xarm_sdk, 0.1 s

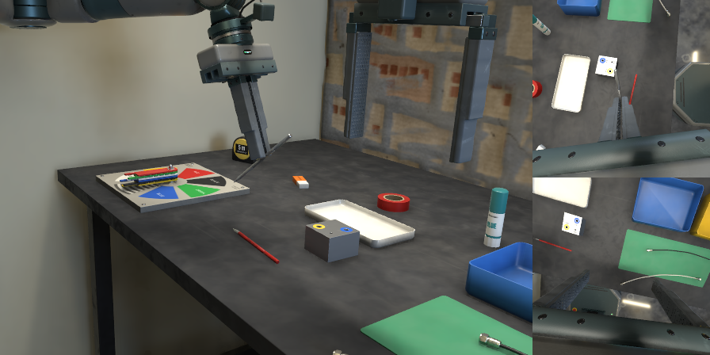R 625 -202 228, 0 0 -100, 0 -100 0, 128. L 675 98 147, 6 -34 -94, -98 -18 0, 5. Camera 131 -545 343, 63 73 -27, 76 -65 4
right.set_servo_cartesian([625.0, -201.5, 228.2, 180.0, 0.1, -0.1])
right.set_gripper_position(850)
left.set_servo_cartesian([674.9, 97.7, 147.4, -179.9, -20.5, -79.7])
left.set_gripper_position(31)

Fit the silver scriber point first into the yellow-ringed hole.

right.set_servo_cartesian([625.0, -201.5, 228.7, 180.0, 0.1, -0.1])
left.set_servo_cartesian([690.9, 60.8, 160.7, -179.8, -32.8, -79.7])
left.set_gripper_position(0)
